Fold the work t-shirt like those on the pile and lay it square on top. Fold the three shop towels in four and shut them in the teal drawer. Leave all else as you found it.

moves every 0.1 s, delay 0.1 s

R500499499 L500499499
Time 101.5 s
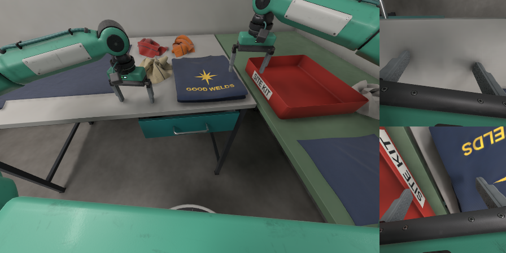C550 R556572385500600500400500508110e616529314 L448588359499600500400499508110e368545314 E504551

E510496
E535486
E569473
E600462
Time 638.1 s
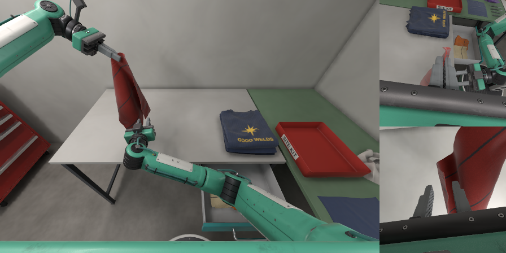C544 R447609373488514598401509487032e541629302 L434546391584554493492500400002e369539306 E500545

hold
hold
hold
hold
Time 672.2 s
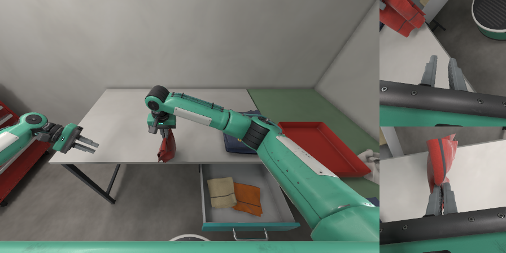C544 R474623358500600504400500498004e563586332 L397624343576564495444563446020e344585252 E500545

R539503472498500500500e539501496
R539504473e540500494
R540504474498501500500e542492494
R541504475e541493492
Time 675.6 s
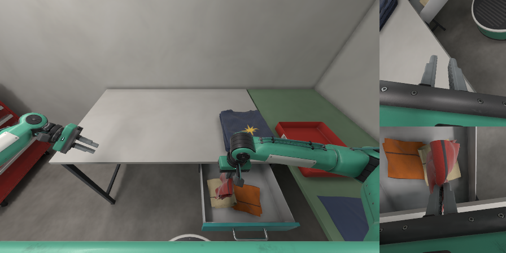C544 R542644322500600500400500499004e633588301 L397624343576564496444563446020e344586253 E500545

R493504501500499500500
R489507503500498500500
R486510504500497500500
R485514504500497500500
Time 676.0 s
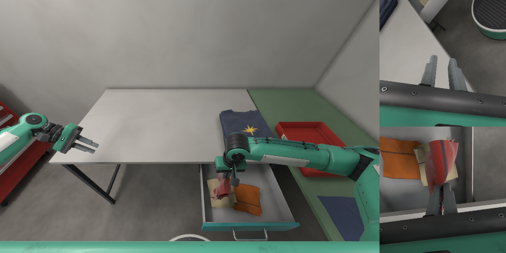C544 R539647323500600500400500497004e630590304 L397624343576564496444563446020e344586253 E500545

R485518505500497500500
R486520505500497501500
R489521505500497502500
R492523504500497502500
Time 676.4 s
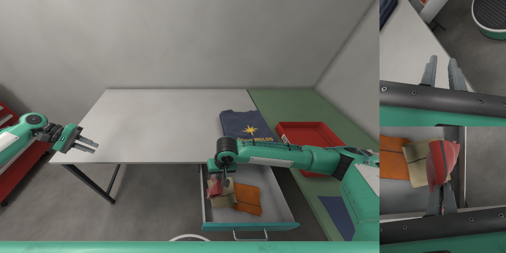C544 R532655325500600499400500492004e624594307 L397624343576564496444563446020e344586253 E500545

R495524503500497502500
R499524501500499504500e501507495
R504523500500500506500
R511520500500501508500
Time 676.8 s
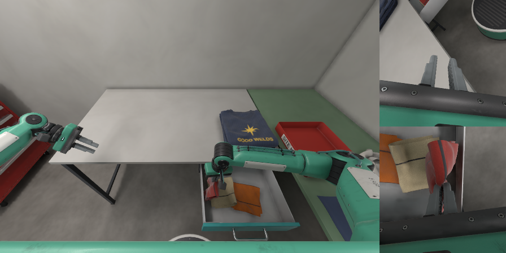C544 R530665327495600499401495489004e622599306 L397624343576564495444563446020e344586253 E500545

R515518499500502509500
R519514499500502509500
R520511499499502510500
R521510500499502510500
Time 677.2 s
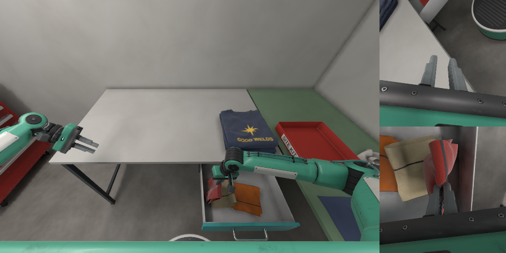C544 R537673327483598498402483492004e630600297 L397624343576564496444563446020e344586253 E500545

R521511500500501509500
R521512500500501509500
R520512500499501509500
R520513499499501510500
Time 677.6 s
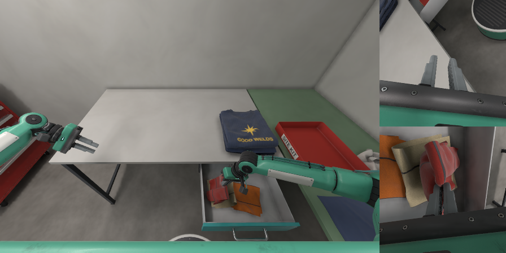C544 R545678327469595498405469494004e639598287 L397624343576564496444563446020e344586253 E500545

R519513499499501510500
R518513499500501509500
R516514499500501509500
R515514499500501510500
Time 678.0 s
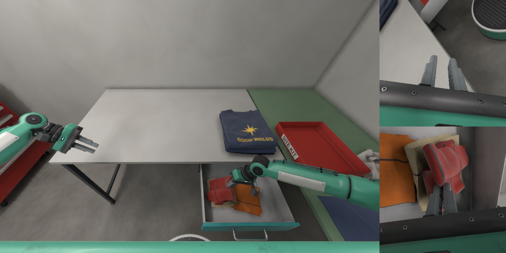C544 R553684327456590497410456495004e645596279 L397624343576564496444563446020e344586253 E500545

R514513500500501510500
R513511500500501509500
R511509500500501507500
R508506500500500506500
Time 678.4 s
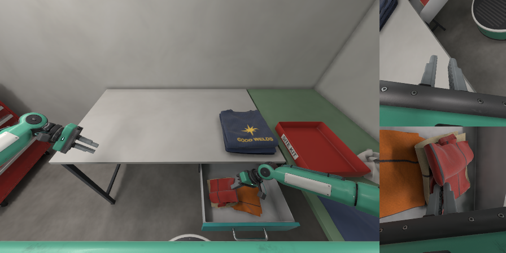C544 R559689327444583498417444497004e647597273 L397624343576564496444563446020e343586253 E500545

R506504499500500504500
R503502499500500502500
hold
hold
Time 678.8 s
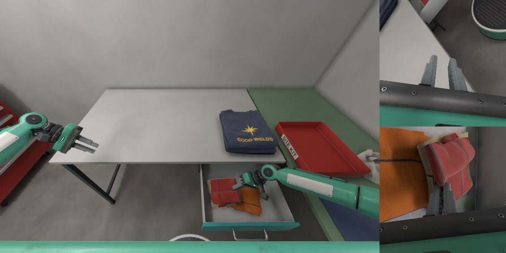C544 R561691327440580498420440497004e648598271 L397624343576564496444563446020e343586253 E500545

hold
hold
hold
R500500499
Re499499504
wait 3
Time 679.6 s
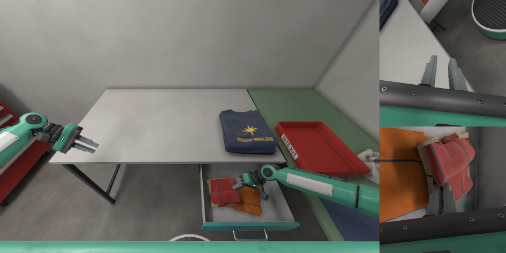C544 R561691327440580498420440497004e647597272 L397624343576564495444563446020e344586253 E500545

L505499497501503501500
L509499495503506502500
L514500494505508502500
L517501492506509503503
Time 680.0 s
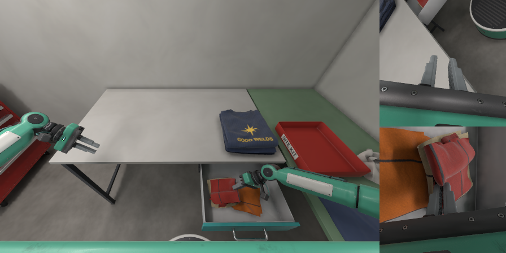C544 R561691327440580498420440497004e648597272 L399624342575566493441563449020e344586254 E500545

L521501490506511504500
L524501489507513505500
L527502489508515505500
L528503488509516505500
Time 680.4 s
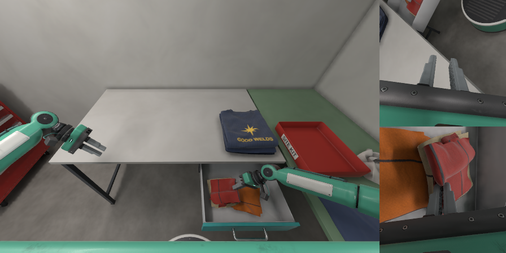C544 R561691327440580498420440497004e648597272 L407625339570571488430563466023e345588255 E500545

L529503488509516506500
L530504488509516506503
L530505487509516505500
L531505487509516505500
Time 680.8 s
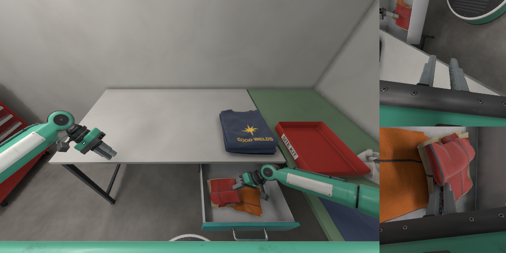C544 R561691327440580498420440497004e647597272 L419627334560578482420559492026e347593260 E500545

L531505487509516505500
L530505488509516505500
L531506488509516506500
L532506488509516506503
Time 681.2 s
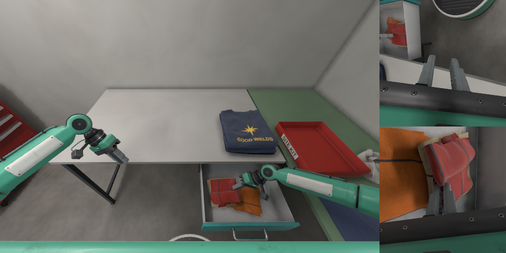C544 R561691327440580498420440497004e647597271 L432629329549585480417552519026e352598266 E500545

L532507487509516505500
L532507487509516505500
L532507487509516505500
L533507488509515505500
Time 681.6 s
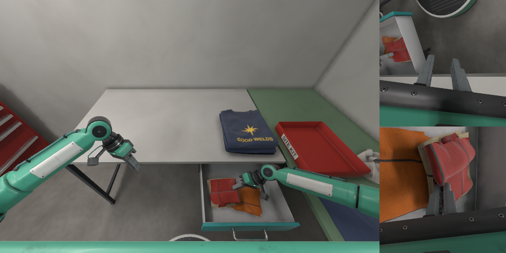C544 R561691327440580498420440497004e647597271 L446633324536591481421541545029e359605274 E500545

L534507488508516506500
L533507488508516506504
L534507487509516505500
L535508486509515505500
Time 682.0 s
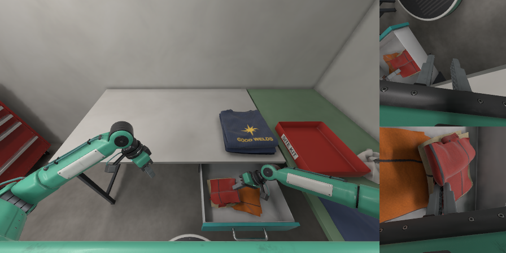C544 R561691327440580498420440497004e647597271 L460636320524596486431527567033e369611285 E500545

L536509485509516505500e529503529
L536511485509516505504e530500530
L537512485509516505500e533498531
L538512484509516505500e537497531
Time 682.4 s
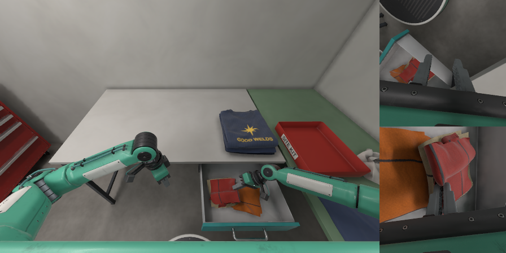C544 R560691327440580498420440497004e647597271 L476641314514599495448512585037e382614297 E500545

L539513484509516505500e541499529
L539515484508516505504e543495530
L538516486508516505500e546495527
L537517488509515505500e547500520
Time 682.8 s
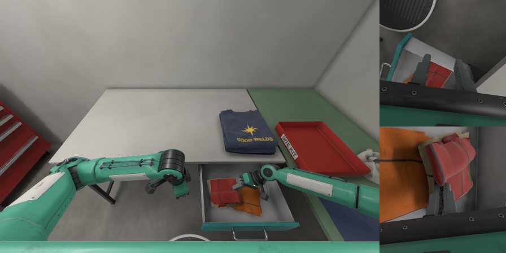C544 R560692327440580498420440497004e647597271 L493647308506600505470497595041e400613310 E500545

L537518488509516505500
L537519490509515505503
L535522492506511503500
L533525493503507501500
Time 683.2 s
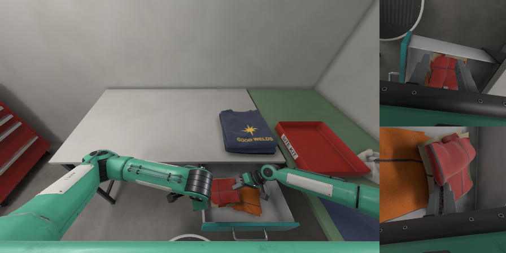C544 R560691327440580498420440497004e647597271 L509655304500598518493482598044e420614317 E500545

L527525494501503500500
L522523496501501500500
L516520497
L512515497
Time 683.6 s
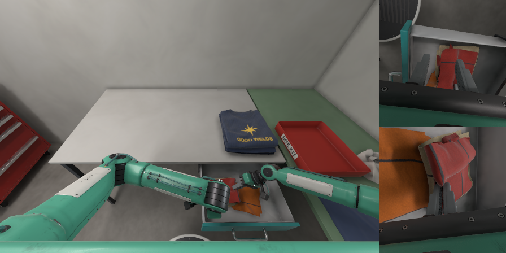C544 R560691327440580498420440497004e647597271 L521666302499598521500479598044e433618315 E500545

L506508498
L502502499
hold
hold
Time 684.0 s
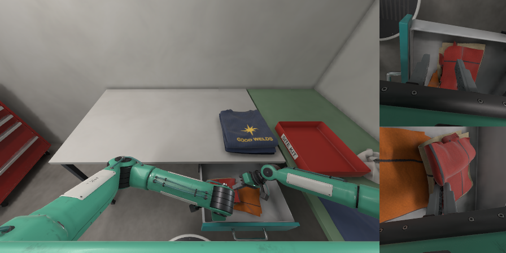C544 R560691327440580498420440497004e647597271 L525670301499598521500479598044e436620314 E500545

hold
hold
L498499500
L497499500
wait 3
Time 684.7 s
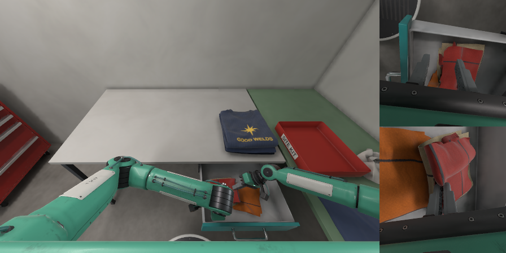C544 R560691327440580498420440497004e647597271 L524670302499598521500479598044e435620314 E500545

R498496499500500499500 L497495499
R497493499500500497500 L495490500
R497489498500500495500 L491485501
R496487497500500495500 L489481501
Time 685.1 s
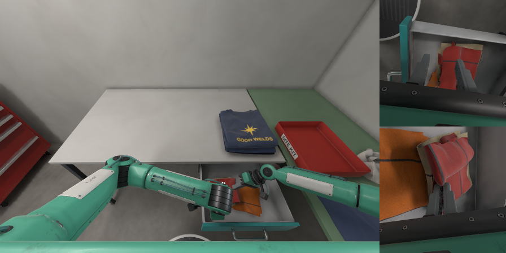C544 R560690327442582498418442497004e647596272 L523668302499598521500479598044e434619315 E500545

R495486498500500494500 L486479501
R494485497500499492500 L484477501
R494484497500499492500 L482478501500500499500
R494484497500500492500 L480479502e482487507
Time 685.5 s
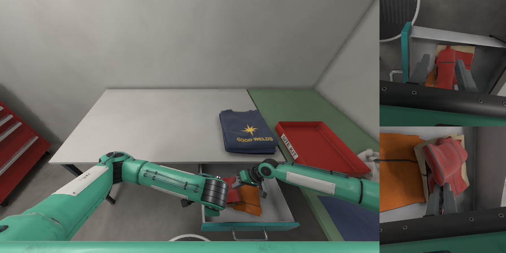C544 R558684326451587497413451496004e647594274 L517659302500598521500479598044e430616317 E500545

R493485497501500492500 L478481502e482480511
R493486496501500493500 L477483502e481475513
R493486496500500493500 L476484502e479479509
R492486497500500492500 L476484502e477485504
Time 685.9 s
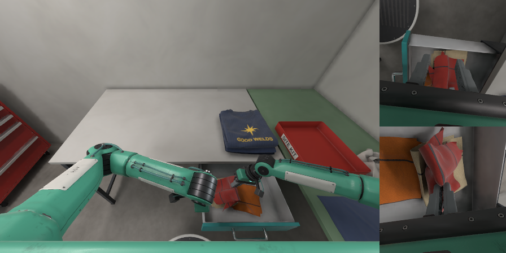C544 R556678325461592498408461496004e647592276 L508651304500598521499479598044e422609321 E500545

R491486497500500492500 L475486503
R491486496500500492500 L474487503
R490485496501499492500 L474487503
R489484495501499493500 L474487503
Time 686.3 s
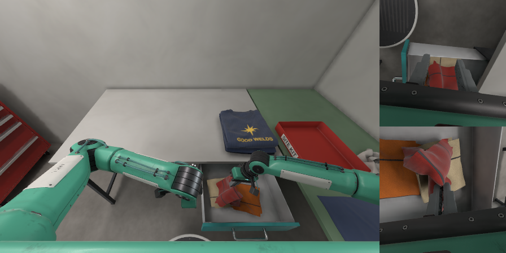C544 R552672324472596498404472496004e645592281 L497645305500598521499479598044e411603321 E500545

R488484495500499493500 L474489503
R488484495500499493500 L473490503
R487485494500500492500 L473490504
R486486494500500492500 L473490504
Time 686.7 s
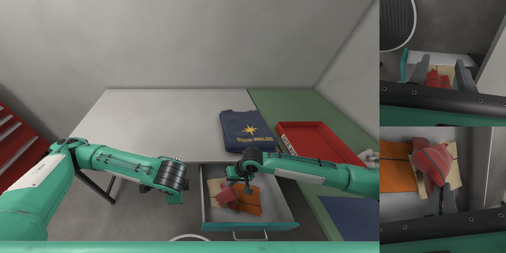C544 R547665322482598499402482495004e641592287 L486640307500598521499479598044e399598319 E500545

R485488494500499493500e483502522 L473491505
R484490494501499493500e482502522 L473492505
R483491493501499494500 L473492505
R483492494500499495500 L473493506
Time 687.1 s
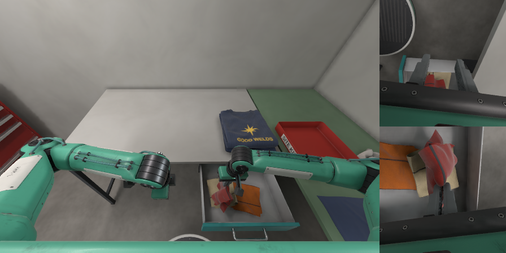C544 R541661320493600499400493494004e635594295 L475637309500598521499479598044e386593314 E500545

R484494494500499496500 L475494506
R485496494500499496500 L479495505
R488497495 L484496503
R491498497500500498500 L487497503
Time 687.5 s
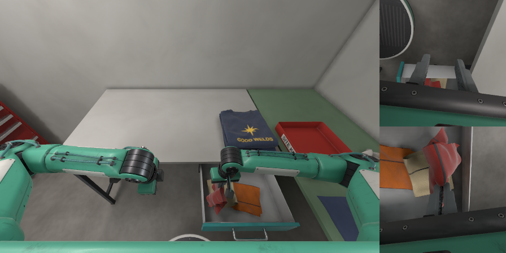C544 R534659318499600499400499492004e627596302 L465634312501598520499480598044e374588307 E500545

L493498501
hold
hold
R500499499
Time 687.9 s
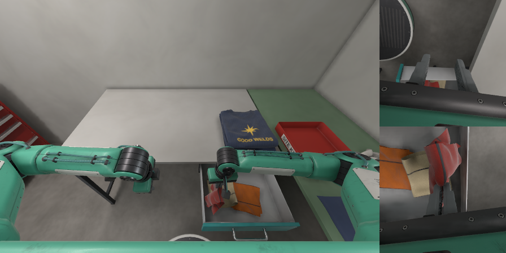C544 R533659317500600499400500493004e624597304 L463634312500598520499480598044e370586304 E500545

hold
L501500499
hold
hold
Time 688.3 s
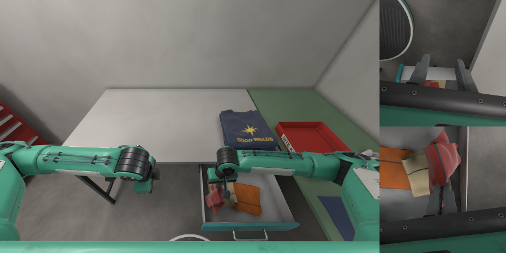C544 R533659317500600499400500493004e624597305 L463634312500598520499480598044e371586305 E500545

hold
hold
hold
hold
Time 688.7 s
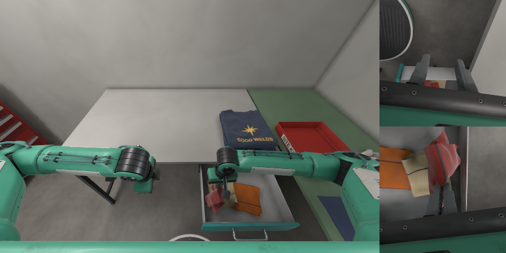C544 R533659317500600499400500493004e624597305 L463634312500598520499480598044e371586305 E500545

hold
hold
hold
hold
